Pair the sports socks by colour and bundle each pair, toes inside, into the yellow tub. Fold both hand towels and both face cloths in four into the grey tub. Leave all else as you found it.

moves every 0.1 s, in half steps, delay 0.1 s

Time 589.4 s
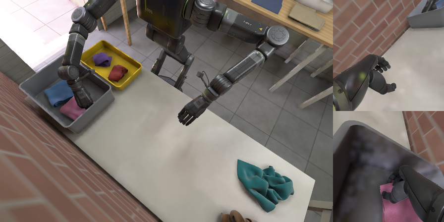C565 R406716358495600508552510415018t515523625i515569625m506544574r490540566l479539559e402648447 L537679327484598488579520558050t515485624i521421625m504420626r487421621l473418609e624617392

R501500507500474500500t501511498i501493499m500500498r500500498l500500499
R502500506500482500500t500502500i500499500m499500500r499500500l501500500
Rt501506499i501495499m500500499r500500499l500500499
Rt500499500i500501500m500500501r500500501l500500501
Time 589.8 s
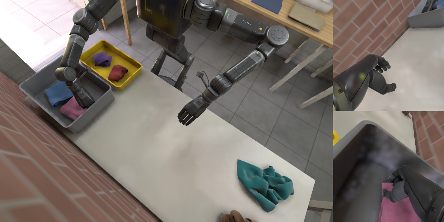C565 R406716359493599508566510426009t515530624i516565625m506543573r490540565l479539559e405647444 L537679327484598488579520558050t515485624i521421625m504420626r487421621l473418609e624617392

Rt500504499i500496499m500500499r500500498l500500499
Rt500501500i500499500m500500497r500500497l501500497
Ri500499500m500500498r500500498l501500498
R500496500t500499501i499502501
